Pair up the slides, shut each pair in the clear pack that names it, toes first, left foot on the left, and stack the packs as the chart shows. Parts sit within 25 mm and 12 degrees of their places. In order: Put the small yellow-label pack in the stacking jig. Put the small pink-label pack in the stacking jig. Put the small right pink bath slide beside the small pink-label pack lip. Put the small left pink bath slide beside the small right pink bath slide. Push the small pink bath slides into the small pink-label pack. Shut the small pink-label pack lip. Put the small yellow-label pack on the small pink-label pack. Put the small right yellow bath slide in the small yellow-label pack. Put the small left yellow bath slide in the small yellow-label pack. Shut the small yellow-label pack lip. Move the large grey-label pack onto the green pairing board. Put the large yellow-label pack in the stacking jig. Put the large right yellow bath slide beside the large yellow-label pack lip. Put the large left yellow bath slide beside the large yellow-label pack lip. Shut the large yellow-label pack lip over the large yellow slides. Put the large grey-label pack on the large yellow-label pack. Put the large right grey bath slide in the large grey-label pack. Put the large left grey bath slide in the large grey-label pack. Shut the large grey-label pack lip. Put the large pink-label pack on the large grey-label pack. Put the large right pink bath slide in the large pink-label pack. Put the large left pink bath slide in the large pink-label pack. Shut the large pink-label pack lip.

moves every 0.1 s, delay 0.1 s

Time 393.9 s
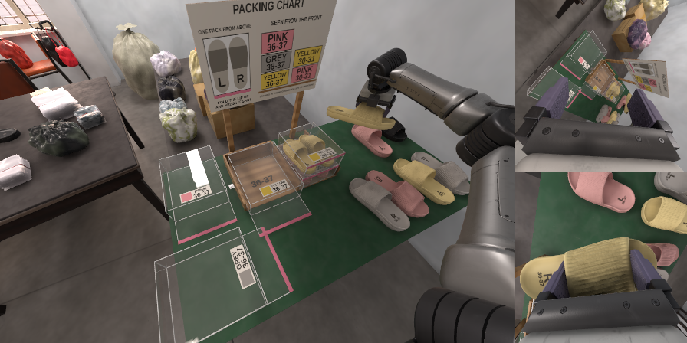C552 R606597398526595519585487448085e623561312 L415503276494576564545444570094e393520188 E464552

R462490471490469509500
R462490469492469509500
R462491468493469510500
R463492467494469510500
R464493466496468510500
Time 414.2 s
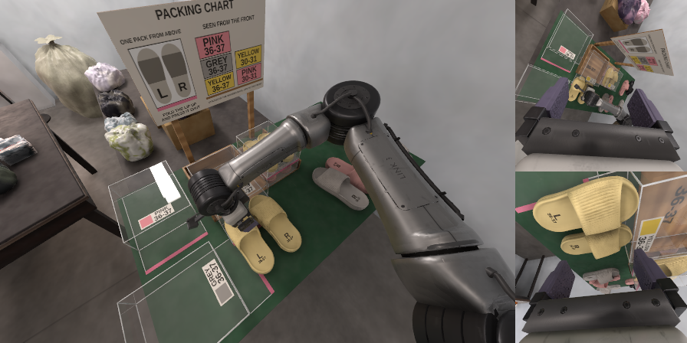C552 R489622306528594520442500582094e547556330 L415503276494576564545444570094e394520188 E464552

B500500443
B500500435
B500500431
B500500431
B500500435
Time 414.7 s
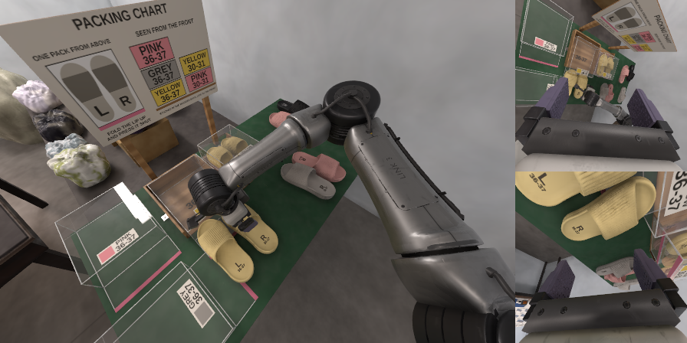C552 R489622306528594520442500582094e550556330 L415503276494576564545444570094e393520192 E464552

B500500444
B500500455
B500500469
B500500485
hold
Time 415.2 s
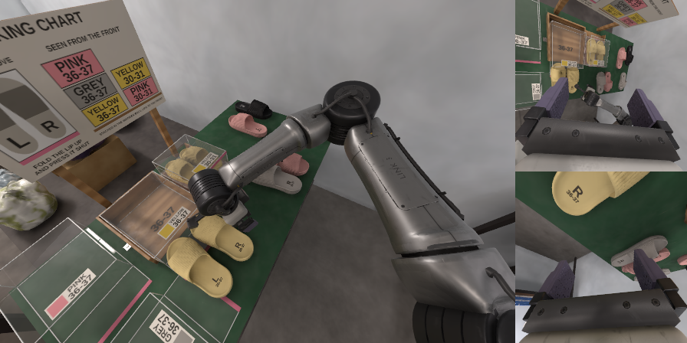C552 R489622306528594520442500582094e547556330 L415504276494576564544444570094e393520188 E464552

hold
hold
hold
R500503498499496500500
R498506495498490501500
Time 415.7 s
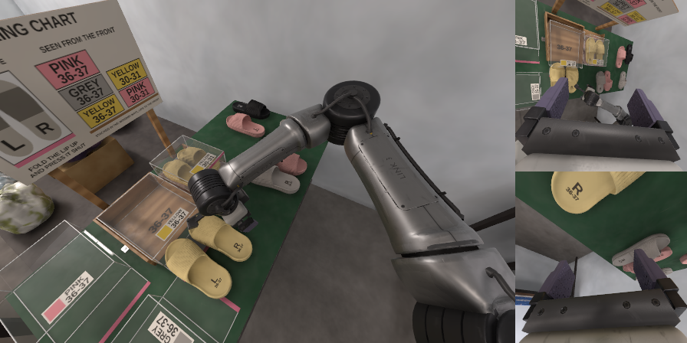C552 R489622306528594520442500582094e547556330 L415503276494576564544444570094e393520188 E464552

R497511490496482501500
R497516486495476501500
R498518485494471500500
R499518485494469500500
R499518486495469499500
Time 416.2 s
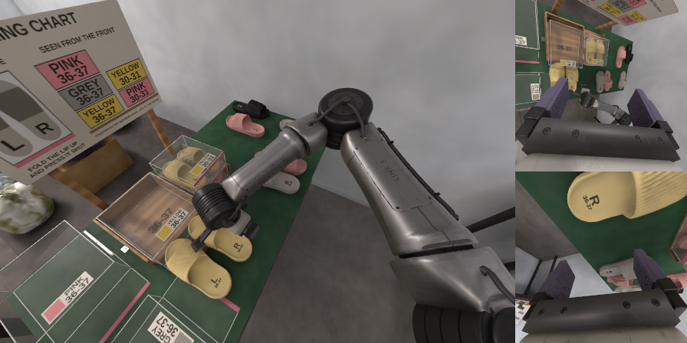C552 R487629300519596521417504555094e546560331 L415503276494576564544444570094e393520188 E464552

R498518487495469499500e496507500
R497518488495468500500e497505500
R497517488496468500500e497508500
R498516486496469500500e497509500
R500515484496468500500e498508500
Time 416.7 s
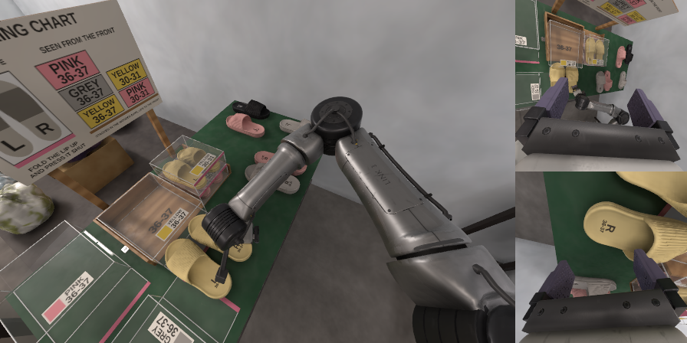C552 R486640292506598521401508491094e543566331 L415504276494576564544444570094e393520188 E464552

R502514482496468500500e498506500
R504513479496469499500
R508511476495469499500
R512509473494469500500
R517507469494469500500
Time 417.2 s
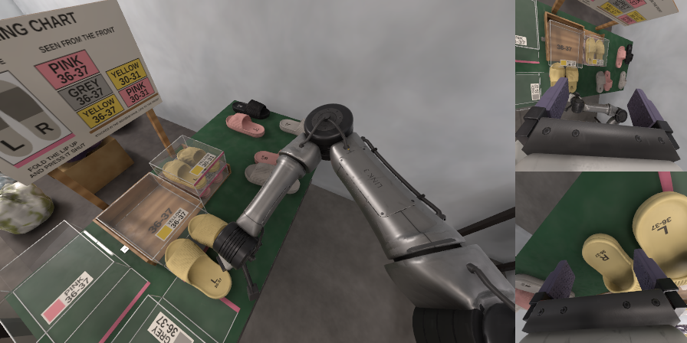C552 R489647281496599513424505436094e542570330 L415503276494576564545444570094e393520188 E464552

R520507467494472499500
R513517477496482500500
R505529490498492500500e494519498
R499533498499497500500
R496529502
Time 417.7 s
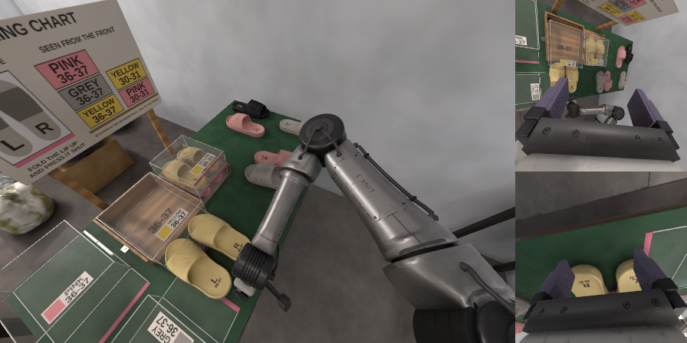C552 R495657269494600504451500413094e539578329 L415504276494576564545444570094e393520188 E464552

R488517507501500501500
R479504512502501503500
R474499514502501505500
R474499515502500505500
R475499514503500504500
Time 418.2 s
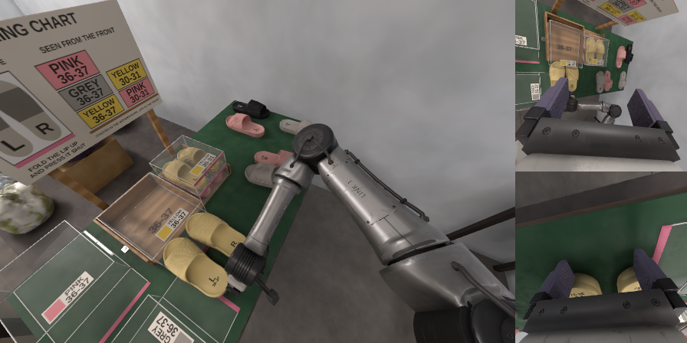C552 R486663275489599506451500413094e537580328 L415504276494576564544444570094e393520188 E464552

R475499514503500504500
R475499514502500505500
R475499514502500505500
R475499514503500504500
R475499514503500504500
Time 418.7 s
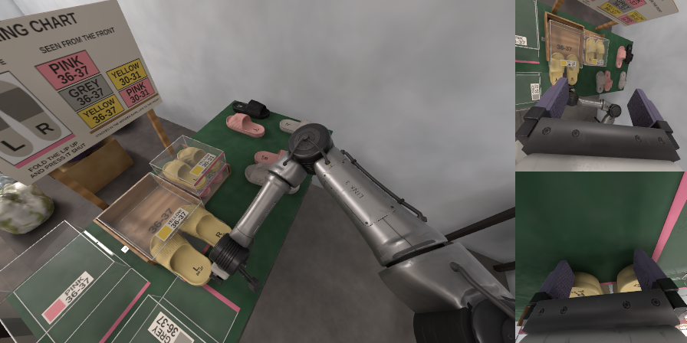C552 R472663282481598510451500413094e533580327 L415504276494576564544444570094e393520188 E464552

R475499514502500505500
R475499514502500505500
R475499514503500504500
R475499514503500504500e489496496
R475499514502500504500e490498496
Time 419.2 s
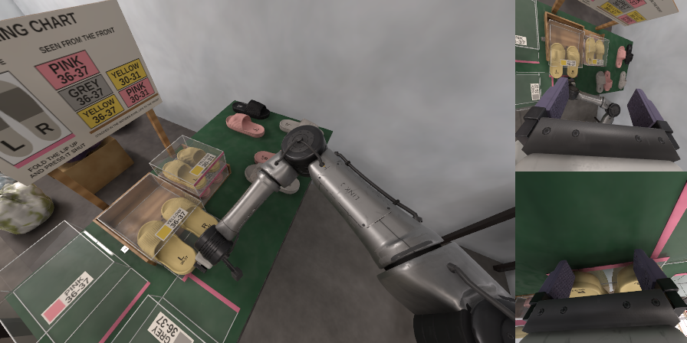C552 R458662290473595515451500413094e528579325 L415504276494576564544444570094e393520188 E464552

R475498515502500504500
R475499514503500505500
R475499514503500505500
R475499514502500504500
R477498512502500504500
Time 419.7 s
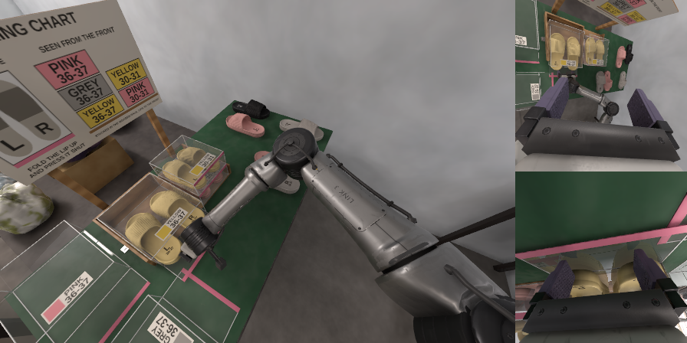C552 R444661298466592519451500413094e523580323 L415503276494576564544444570094e393520188 E464552

R486499508
R499500501500500500500
R521500488495500491500
R540500478490500482500
R547499475488500479500
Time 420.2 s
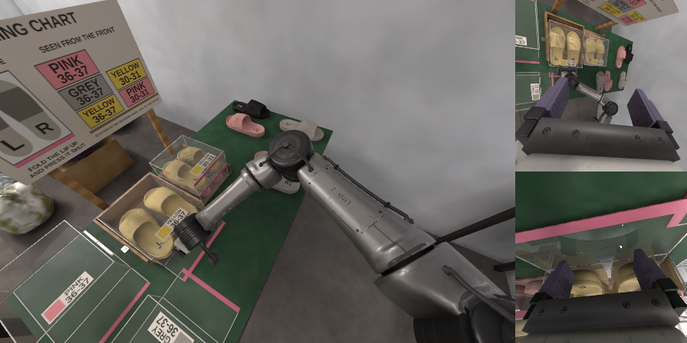C552 R445661297472595516451500413094e523578323 L415503276494576564545444570094e393520188 E464552

R545499476489500480500
R533499481492500484500
R521499487494500489500
R510499494
R504500499
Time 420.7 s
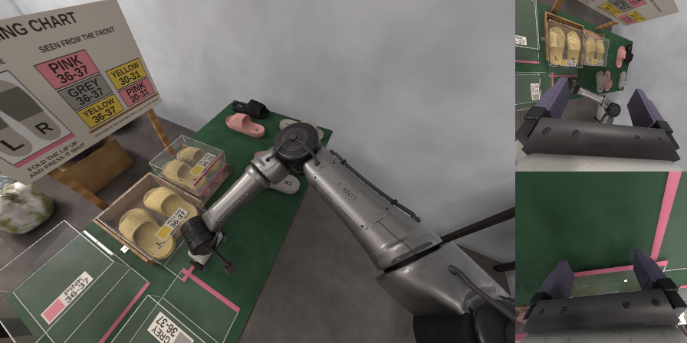C552 R463660287498600501451500413094e526577324 L415503276494576564544444570094e393520188 E464552

hold
hold
hold
hold
R500505500
R499510501
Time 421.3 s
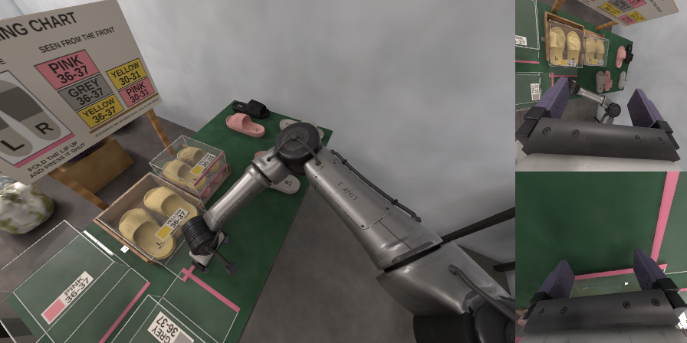C552 R464661287500600500451500413094e526577324 L415503276494576564544444570094e393520188 E464552

R499513501
R499512501500500499500
R496507502
R493502504
R491501505
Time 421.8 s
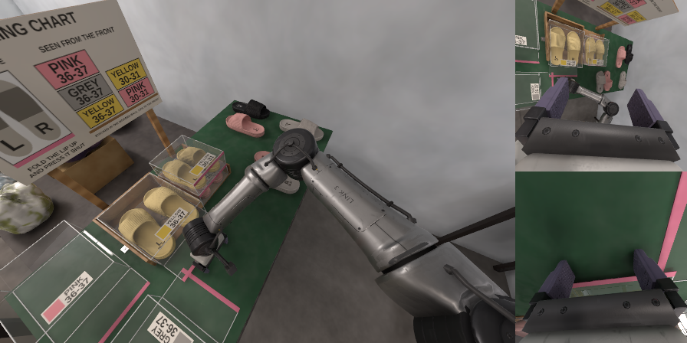C552 R462666288501600499451500413094e524580323 L415503276494576564544444570094e393520188 E464552

R491500505
R492496504
R494491503
R496486502
R496485503e498488500
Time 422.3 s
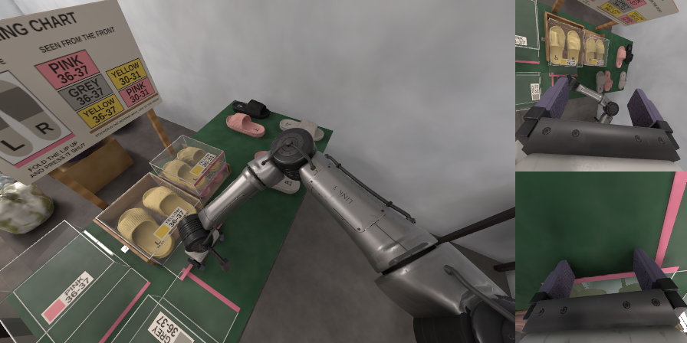C552 R459662290501600500451500413094e523578323 L415503276494576564544444570094e393520188 E464552

R494484504
R492482505
R490481506
R487480507
R484481508
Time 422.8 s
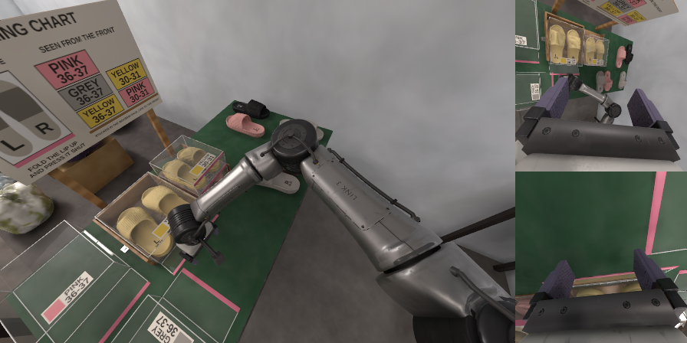C552 R455653292501600500451500413094e523573323 L415503276494576564544444570094e393520188 E464552

R482482510
R481486511
R480489511
R481492510
R482495510
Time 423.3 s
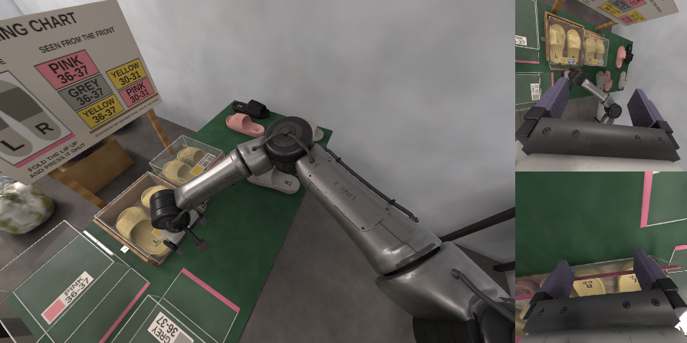C552 R445645298501600500451500413094e518570321 L415503276494576564544444570094e393520188 E464552

R483498509
R484499509
R485500509
R486500508
R491500505
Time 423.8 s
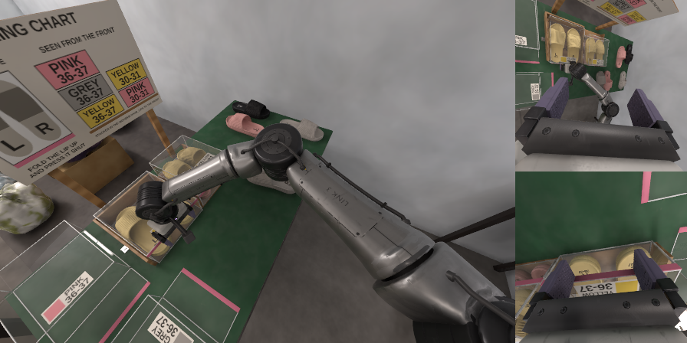C552 R435644303501600500451500413094e512572316 L415503276494576564544444570094e393520188 E464552

hold
hold
hold
hold
R504498497
R510494494
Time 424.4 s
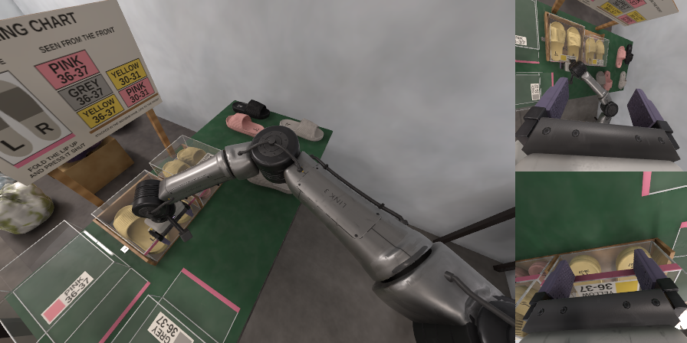C552 R435644303501600500451500413094e511573316 L415503276494576564545444570094e393520188 E464552

R519489490
R524485487500501501473e518481511
R523485483498505501500
R517488481496511501460
R505492480493519502460
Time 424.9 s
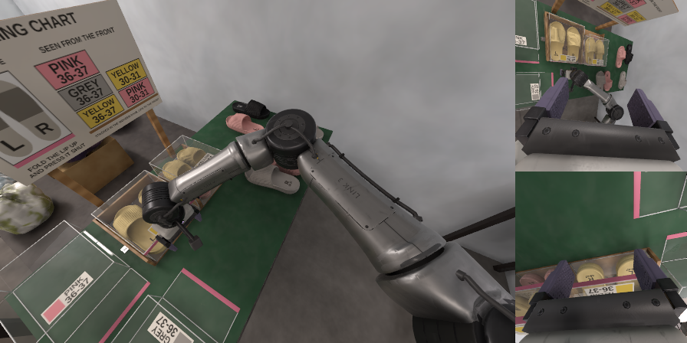C552 R445637296499600498446498416094e518566321 L415504276494576565544444570094e393520188 E464552

R495495479491526503460
R491496479490529502460
R491496480489530501460
R491496480489530500465
R491496480489529499500
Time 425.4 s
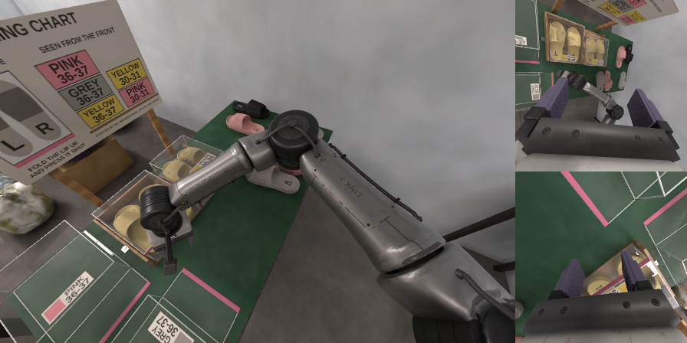C552 R442635285491598484413484454056e520567322 L415503276494576564544444570094e393520188 E464552

R491495480488529498500e496502498
R491494481488529497500e497499498
R492494482488528496500
R492494482487528496500
R492492482487528495500
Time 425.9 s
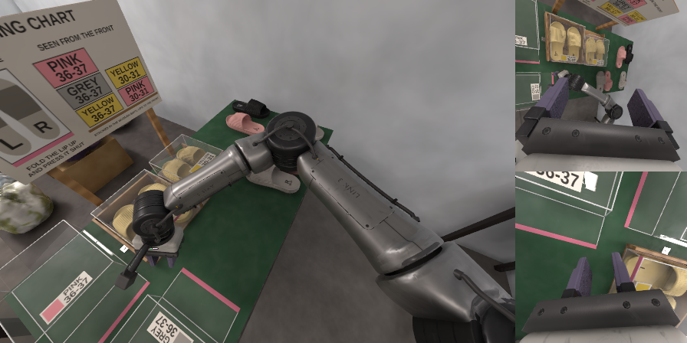C552 R438631275483594469402486510034e518567321 L415502276494576564545444570094e394520188 E464552

R492494483487526494500
R493502485489521495500
R494511488493514497500
R496514491497507498500
R498512495
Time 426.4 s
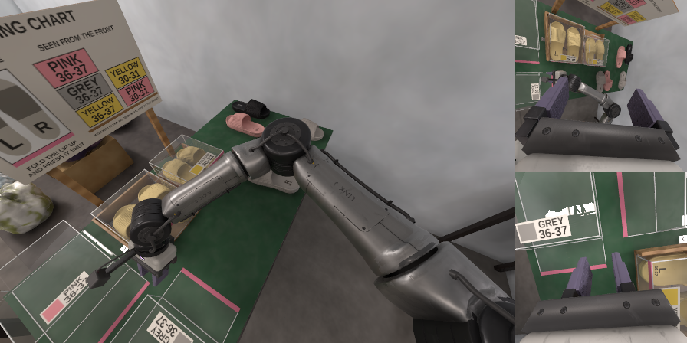C552 R434632267477588459412499548034e516570320 L415503276494576564544444570094e394520188 E464552

R499507498
hold
hold
hold
R499504499
R498510497499500500500
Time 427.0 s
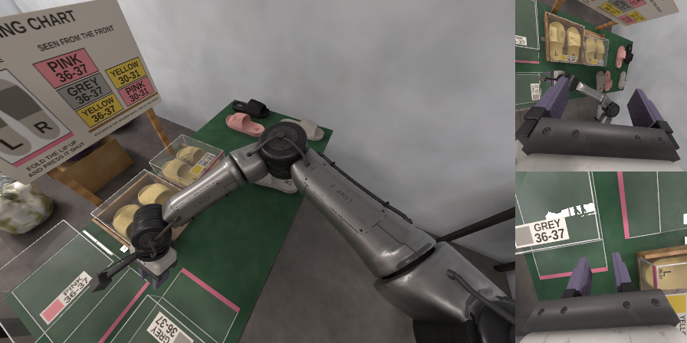C552 R433635266477589460413500549034e515572319 L415503276494576564544444570094e394520188 E464552

R497519494
R495525492
R495525491
R495523491
R495520492
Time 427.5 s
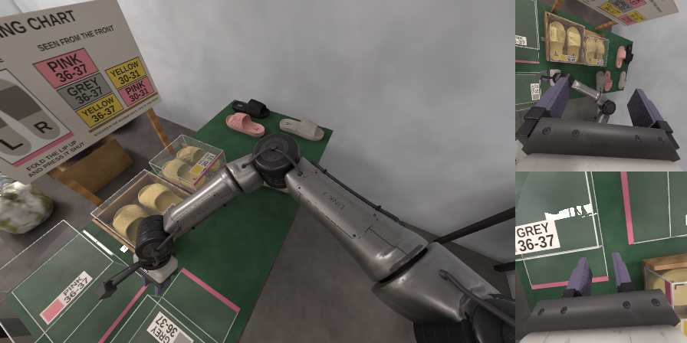C552 R431645262477588459413500549034e512579316 L415503276494576564544444570094e394520188 E464552

R495519491
R495519491e491509491
R496517491
R497510495
hold
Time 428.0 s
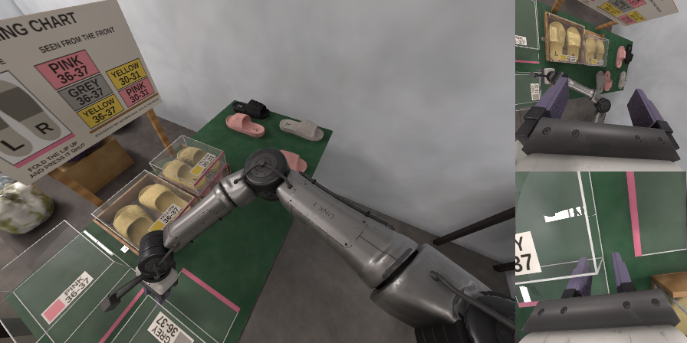C552 R429657257477588459413500549034e507587311 L415504276494576564544444570094e393520188 E464552

R500500501
R500500501500500500466
hold
hold
hold
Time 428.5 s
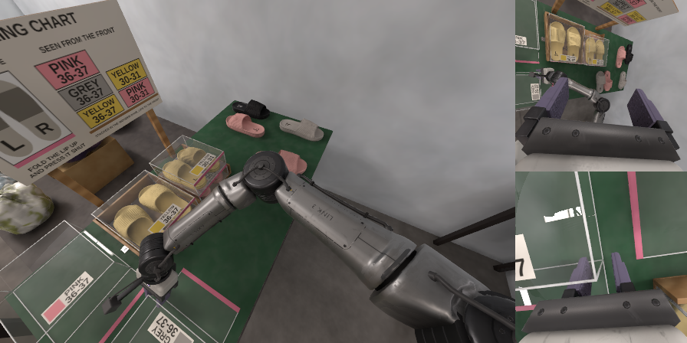C552 R428657257477588459413500549029e507587311 L415503276494576564544444570094e393520188 E464552

hold
hold
hold
hold
hold
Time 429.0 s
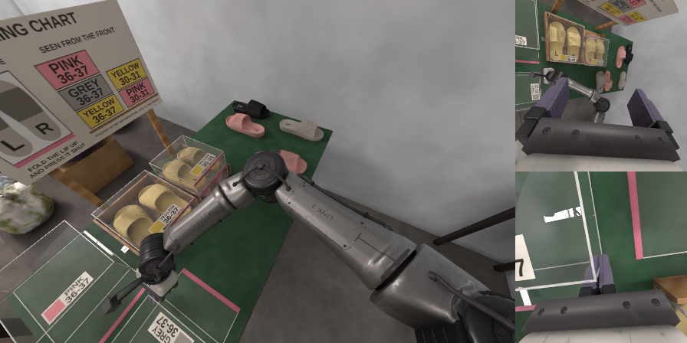C552 R429657257477588459413500549002e507586311 L415503276494576564545444570094e393520188 E464552

hold
hold
hold
R501500500
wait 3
R500486500
R500471500
R499459501
R500455505499503500500
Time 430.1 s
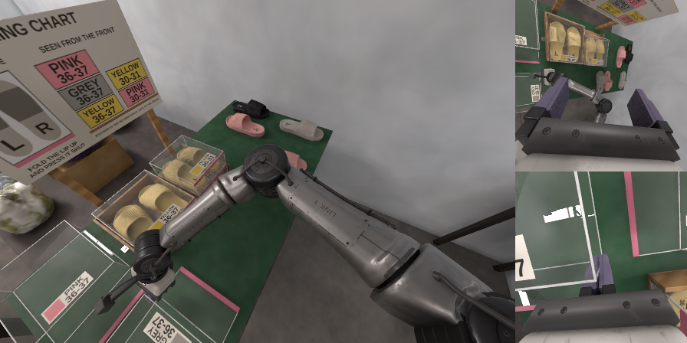C552 R429649257477588459413500549002e507582312 L415503276494576564544444570094e393520188 E464552

R501457517499514500500
R503462531499524500500
R506467542499530500500e526463516
R508471546500532500500e528462514
R510475548500532500500e528465511
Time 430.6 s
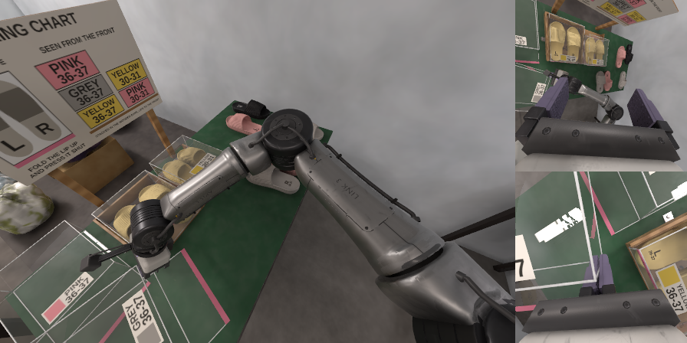C552 R431626275461588473442499582002e519561320 L415504276494576565545444570094e393520188 E464552

R512479550499533500500
R516485552499533500500
R519490553500533500500
R522496552500533500500
R524500552499533500500
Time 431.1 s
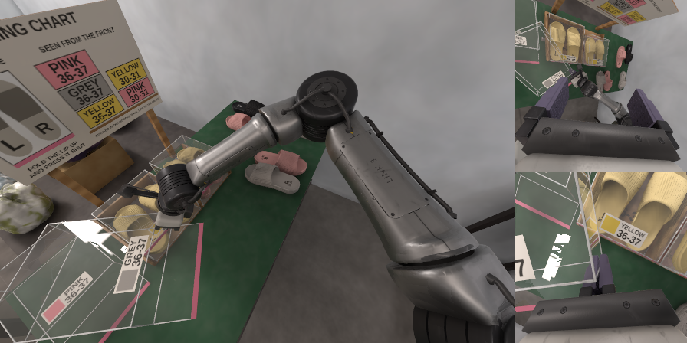C552 R440619303453588501502500600002e535548325 L415503276494576565544444570094e393520188 E464552

R526505550499532500500e524496507
R526506546500529500500e520497505
R521505534501522500500
R514504521500514501500
R506502509500506501500
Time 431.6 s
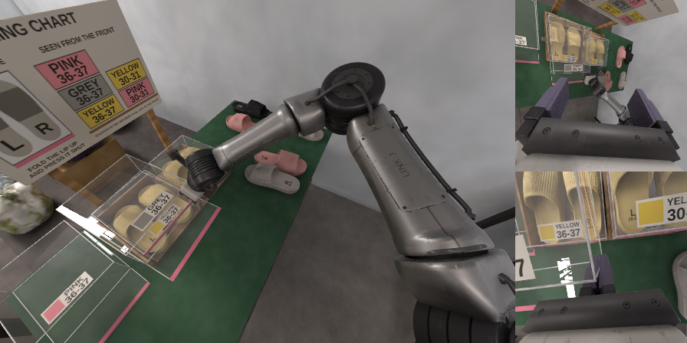C552 R452621324458588522547500588002e545547328 L415503276494576564544444570094e393520188 E464552

R502501503
hold
hold
R495509500500501501500
R491519501499502501500
R492521501
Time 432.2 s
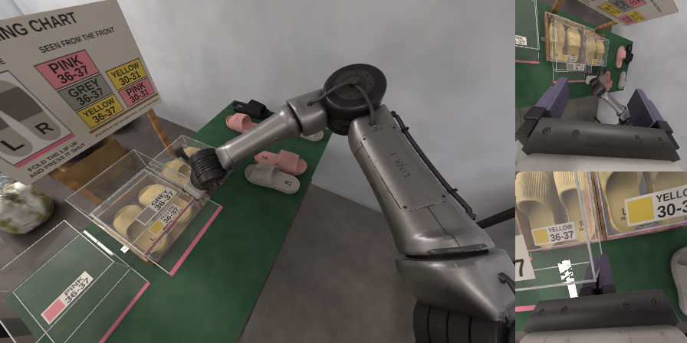C552 R451625325459588523549500587002e543551328 L415503276494576564544444570094e393520188 E464552

R495517501500500500500
R498513501e492506499
R499511501500500500522
R499505501
hold
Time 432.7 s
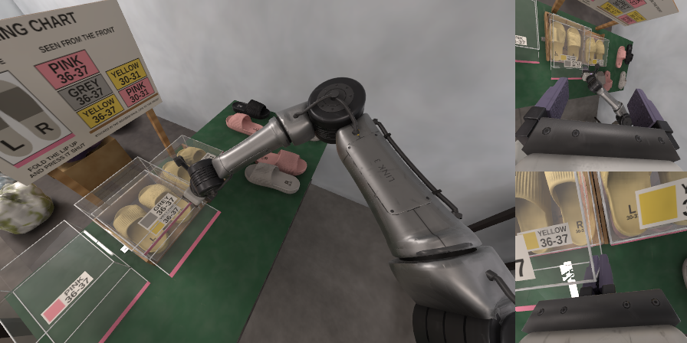C552 R449633326459588523550500587002e540554328 L415503276494576564544444570094e393520188 E464552

hold
hold
hold
hold
hold
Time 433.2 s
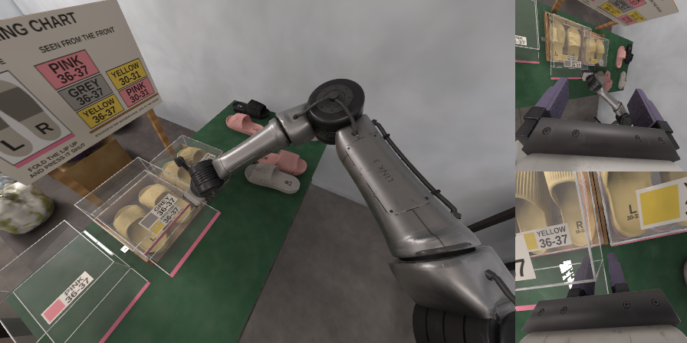C552 R449633326459588523550500587024e540554328 L415503276494576564545444570094e393520188 E464552

R507487496
R513474493
R515470491498500501500
R513473490495501502524e519484500
R509479487488502504500
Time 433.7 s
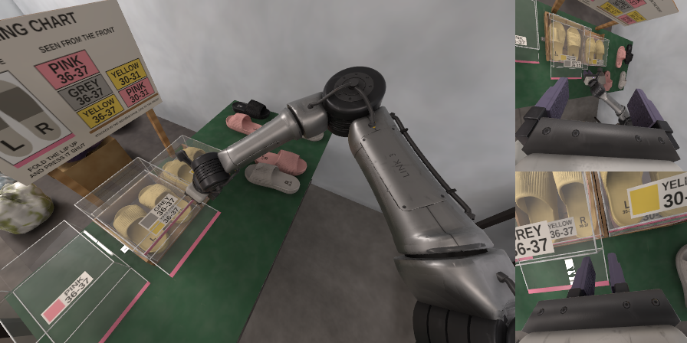C552 R455621322458588520550504586024e548547329 L415503276494576564544444570094e393520188 E464552

R506484484481503506540
R503489483475504508540
R501491483472506510540
R498489487470507512540
R497484491470508514540
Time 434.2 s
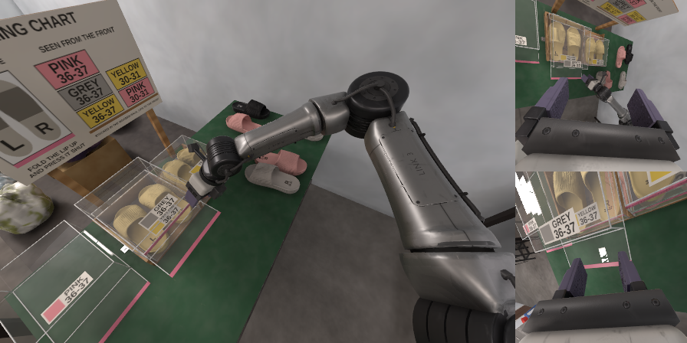C552 R456614314444581485553549569060e561555332 L415503276494576564545444570094e393520188 E464552

R496480497472510515534
R495476503473512516500
R495474509473514517500
R496473514474515517500
R498473520476516517500
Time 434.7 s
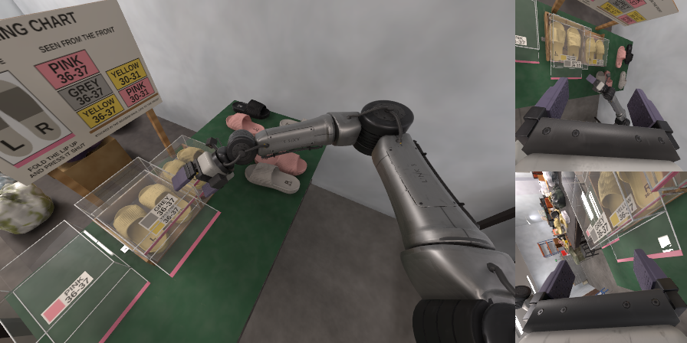C552 R454600316418547468542588521094e574571333 L415503276494576564544444570094e393520188 E464552

R500474526477517516500
R502474532477519516500
R504475537478521516500
R508477541479522516500
R511481543479523515500
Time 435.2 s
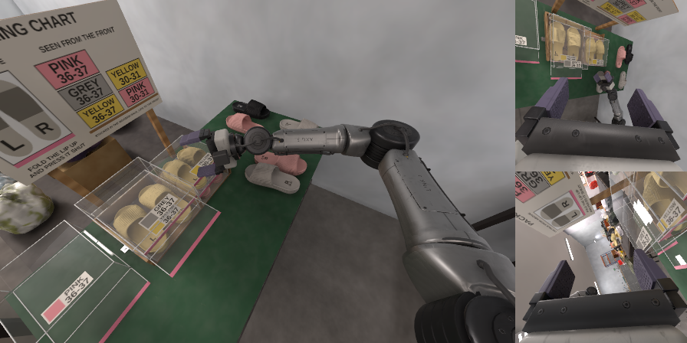C552 R456586334401509490511595471094e583581331 L415503276494576564544444570094e393520188 E464552

R516486546480524513500
R520491549481525511500
R525496552482526509500
R528501552482527507500
R532509550482528504500
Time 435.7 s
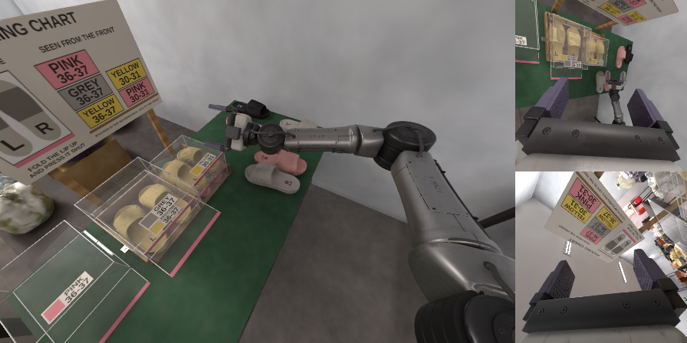C552 R466582359406494533476579444094e590579330 L415503276494576564544444570094e393520188 E464552

R536516547482528500500
R539524543482527496500e510482498
R542530537481526493500
R545535530480525489500
R545540521479522486500
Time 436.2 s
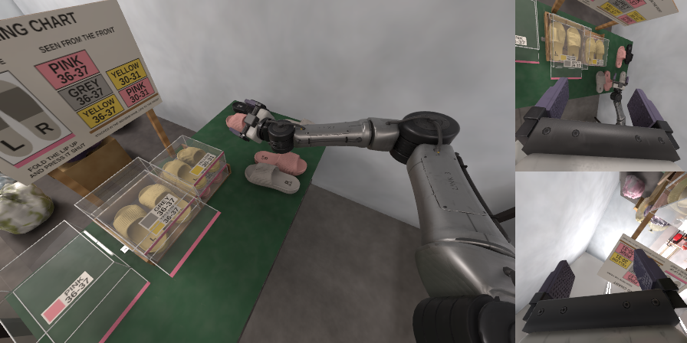C552 R490596383438521575447559439094e597570328 L415503276494576565544444570094e393520188 E464552

R545543511478519484500
R545544503477516482500e506487497
R543542493475513482500
R541540485473510482500
R537538477471505483500
